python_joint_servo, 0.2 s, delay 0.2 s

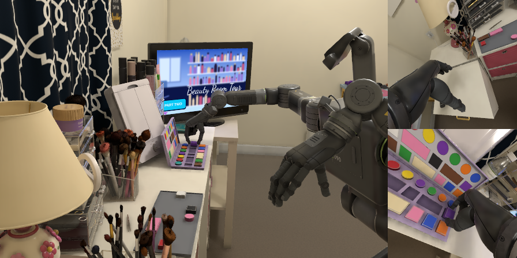R joints 96 101 -88 87 87 -48 8, 423 -661 32, 0 0 -100, 94 -33 0, 15, tips 15 26 125, 15 66 125, 7 45 65, -10 42 57, -22 41 52. L joints 114 74 -65 124 85 -94 48, 443 306 228, 0 0 -100, -100 0 0, 96, tips 15 12 123, 21 -106 124, 4 -106 125, -13 -107 122, -28 -104 102. Torso joints 144. Camera 837 956 568, -24 -93 -28, -97 24 3
right.servo_j([1.667, 1.763, -1.535, 1.524, 1.521, -0.838, 0.134])
right.gripper.move(0.015)
right.move_thumb(0.015, 0.026, 0.125)
right.move_index(0.015, 0.066, 0.125)
right.move_middle(0.007, 0.045, 0.065)
right.move_ring(-0.010, 0.042, 0.057)
right.move_little(-0.022, 0.041, 0.052)
left.servo_j([1.998, 1.296, -1.139, 2.165, 1.476, -1.637, 0.840])
left.gripper.move(0.096)
left.move_thumb(0.015, 0.012, 0.123)
left.move_index(0.021, -0.106, 0.124)
left.move_middle(0.004, -0.106, 0.125)
left.move_ring(-0.013, -0.107, 0.122)
left.move_little(-0.028, -0.104, 0.102)
torso.move(0.144)

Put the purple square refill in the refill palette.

right.servo_j([1.666, 1.762, -1.532, 1.532, 1.510, -0.839, 0.147])
right.gripper.move(0.000)
right.move_thumb(0.016, 0.034, 0.122)
right.move_index(0.016, 0.059, 0.124)
right.move_middle(0.007, 0.044, 0.065)
right.move_little(-0.021, 0.041, 0.052)
